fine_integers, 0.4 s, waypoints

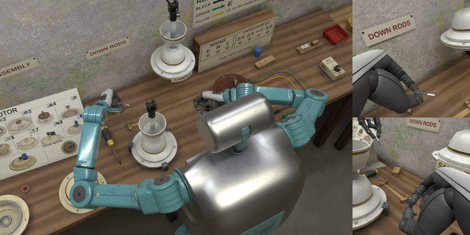R 398 -87 1026, -7 57 -82, 95 30 13, 2, tips 18 34 106, 19 57 108, 7 44 67. L 552 201 1087, 4 -50 -87, -97 18 -15, 0, tips 15 -35 124, 16 -55 125, 7 -45 63. Base. Camera -373 444 2452, 47 -26 -84, -46 -89 1
39803,-8723,102571,-15329,-21761,-6249,190,1802,3371,10646,1910,5686,10776,656,4436,6740,55188,20124,108689,17360,-21806,6204,0,1503,-3531,12364,1611,-5546,12522,662,-4490,6277,0,0,0

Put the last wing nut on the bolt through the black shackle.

40425,288,110040,-14587,-17146,-9110,0,1813,3514,10565,1954,5410,10621,656,4447,6743,46453,21443,112865,16228,-17367,9213,0,1602,-4875,11917,1804,-4295,12046,660,-4495,6273,-2,10,2
